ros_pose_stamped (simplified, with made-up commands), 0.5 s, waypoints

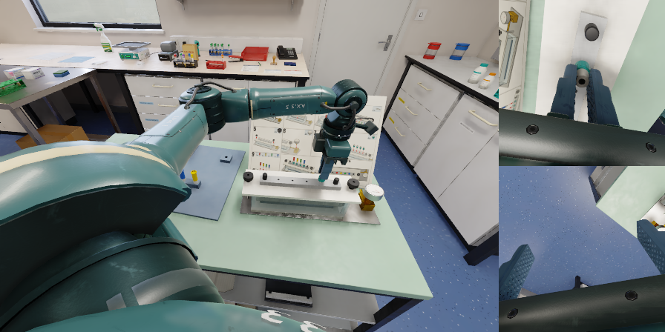R 397 -127 442, 0 0 -100, 0 100 0, 110. L 520 233 136, 0 0 -100, -75 -67 0, 13. Base. Head 47 40. Camera 87 62 512, 52 56 -64, 74 -68 0
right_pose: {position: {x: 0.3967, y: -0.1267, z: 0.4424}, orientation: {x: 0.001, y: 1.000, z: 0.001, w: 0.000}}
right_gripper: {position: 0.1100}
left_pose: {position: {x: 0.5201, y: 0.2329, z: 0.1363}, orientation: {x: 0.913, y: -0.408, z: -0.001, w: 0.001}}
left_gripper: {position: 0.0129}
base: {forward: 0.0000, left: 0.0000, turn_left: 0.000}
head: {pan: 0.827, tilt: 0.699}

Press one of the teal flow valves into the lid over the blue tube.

right_pose: {position: {x: 0.3966, y: -0.1268, z: 0.4423}, orientation: {x: 0.001, y: 1.000, z: 0.001, w: 0.000}}
left_pose: {position: {x: 0.5202, y: 0.2327, z: 0.1118}, orientation: {x: 0.913, y: -0.408, z: -0.001, w: 0.000}}
left_gripper: {position: 0.0000}
base: {forward: -0.0003, left: 0.0003, turn_left: 0.000}
head: {pan: 0.825, tilt: 0.699}
